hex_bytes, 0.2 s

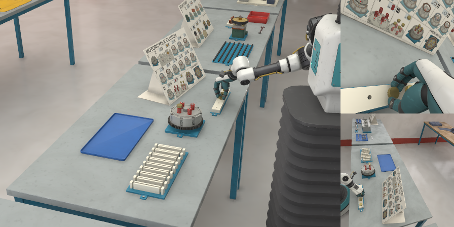R 265 1017 2118, 0 100 -1, -60 1 80, 18, tips 15 30 124, 24 63 125, 6 62 125, -10 40 63, -21 39 56. Base. Camera 1054, 0 47 88, 100 -1 0

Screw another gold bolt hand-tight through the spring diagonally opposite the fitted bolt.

7FD7FE7DC800800800F928008008007FE7F07FC8008008008007FF7F37FC8007F4800800800
